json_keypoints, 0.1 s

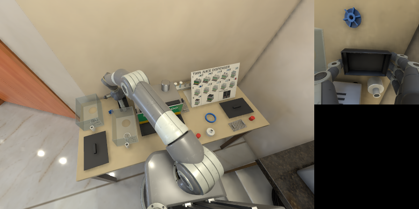R 680 342 30, 3 -10 -99, 97 23 1, 124, tips 0 -76 176, 30 71 178, 0 71 178, -30 71 178. Base. Camera 11 146 920, 56 -8 -82, -15 -99 0
{"arm": {"points": [675.9, 353.4, 149.2, 610.0, 325.2, 29.0, 749.9, 358.4, 30.6], "thumb": [0.0, -76.4, 175.6], "index": [30.3, 70.7, 178.1], "middle": [0.0, 70.7, 177.8], "ring": [-30.3, 70.8, 178.3]}, "base": [0.0, 0.0, 0.000]}

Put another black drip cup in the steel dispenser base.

{"arm": {"points": [675.8, 353.5, 159.0, 617.3, 327.1, 38.8, 742.9, 356.9, 40.4], "thumb": [0.0, -48.0, 177.9], "index": [30.3, 56.0, 179.6], "middle": [0.0, 54.3, 178.8], "ring": [-30.3, 56.6, 179.4]}, "base": [-0.1, 0.0, 0.000]}
